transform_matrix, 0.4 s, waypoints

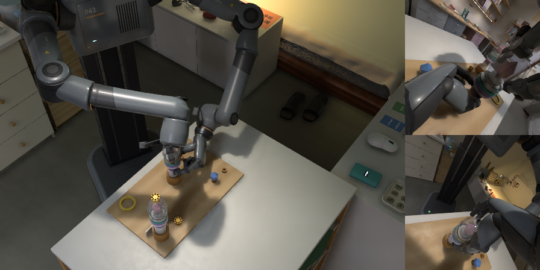R 522 12 176, -1 1 -100, -93 36 1, 71, tips 17 3 124, 28 90 125, 6 90 124, -13 40 67. L 522 20 76, -5 -94 -34, -98 -1 19, 14, tips 17 -25 123, 25 -67 124, 6 -45 63, -14 -43 57. Camera 1371 -289 1279, -59 28 -76, 45 89 -1
right matrix: -0.356 -0.935 -0.008 0.522 -0.935 0.355 0.012 0.012 -0.009 0.012 -1.000 0.176; gripper: 0.071; thumb: 0.017 0.003 0.124; index: 0.028 0.090 0.125; middle: 0.006 0.090 0.124; ring: -0.013 0.040 0.067
left matrix: 0.183 -0.982 -0.053 0.522 -0.343 -0.013 -0.939 0.020 0.921 0.190 -0.339 0.076; gripper: 0.014; thumb: 0.017 -0.025 0.123; index: 0.025 -0.067 0.124; middle: 0.006 -0.045 0.063; ring: -0.014 -0.043 0.057

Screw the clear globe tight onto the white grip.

right matrix: 0.503 -0.864 -0.008 0.522 -0.864 -0.503 -0.009 0.012 0.003 0.012 -1.000 0.176; gripper: 0.061; thumb: 0.017 0.007 0.124; index: 0.027 0.084 0.125; middle: 0.006 0.085 0.124; ring: -0.013 0.040 0.066
left matrix: 0.183 -0.982 -0.053 0.522 -0.344 -0.013 -0.939 0.020 0.921 0.190 -0.340 0.076; gripper: 0.000; thumb: 0.025 -0.065 0.107; index: 0.022 -0.029 0.104; ring: -0.013 -0.043 0.057
